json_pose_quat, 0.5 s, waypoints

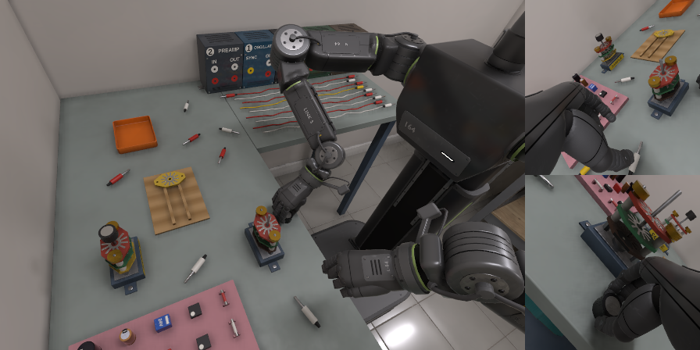R 454 -54 14, 6 -2 -100, 98 17 6, 21, tips 13 22 104, 19 57 106, 3 55 105, -10 50 102, -24 51 91. L 498 168 179, -10 -22 -97, -90 43 0, 25, tips 12 -13 104, 12 -65 106, 5 -37 63, -8 -34 56, -18 -33 50. Base. Camera 741 267 619, -35 -58 -73, -90 42 9
{"right": {"position": [0.454, -0.054, 0.014], "rotation": [0.030, 0.644, 0.764, 0.012], "gripper": 0.021, "thumb": [0.013, 0.022, 0.104], "index": [0.019, 0.057, 0.106], "middle": [0.003, 0.055, 0.105], "ring": [-0.010, 0.050, 0.102], "little": [-0.024, 0.051, 0.091]}, "left": {"position": [0.498, 0.168, 0.179], "rotation": [0.102, 0.532, -0.838, 0.067], "gripper": 0.025, "thumb": [0.012, -0.013, 0.104], "index": [0.012, -0.065, 0.106], "middle": [0.005, -0.037, 0.063], "ring": [-0.008, -0.034, 0.056], "little": [-0.018, -0.033, 0.050]}, "base": [0.000, 0.000, 0.000]}

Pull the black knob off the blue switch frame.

{"right": {"position": [0.454, -0.055, 0.016], "rotation": [0.031, 0.644, 0.764, 0.012], "gripper": 0.029, "thumb": [0.013, 0.018, 0.104], "index": [0.019, 0.061, 0.106], "middle": [0.003, 0.060, 0.106], "ring": [-0.010, 0.055, 0.102], "little": [-0.024, 0.056, 0.091]}, "left": {"position": [0.498, 0.169, 0.183], "gripper": 0.030, "thumb": [0.012, -0.010, 0.104], "index": [0.013, -0.069, 0.106], "middle": [0.005, -0.036, 0.063], "ring": [-0.009, -0.034, 0.056]}}
